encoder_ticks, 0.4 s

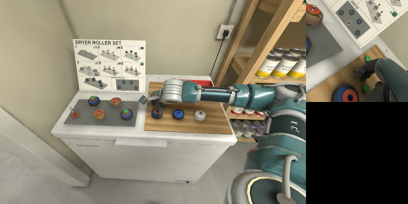R joints 71 72 -83 124 45 -68 68, 498 -247 65, 1 0 -100, 99 -14 1, 69, tips 15 4 125, 24 89 125, 6 88 125, -10 40 66, -22 39 59. Torso joints 680. Base. Head -26 46. Camera 125 -40 553, 62 -31 -72, -45 -90 0
2860,2869,1109,3457,2560,1277,2826,69,15,4,125,24,89,125,6,88,125,-10,40,66,-22,39,59,680,0,0,2048,1747,2570

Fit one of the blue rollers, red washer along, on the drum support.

2818,2859,1093,3441,2507,1310,2851,55,15,10,125,24,80,125,6,80,125,-10,40,66,-21,40,59,680,0,0,2048,1748,2570
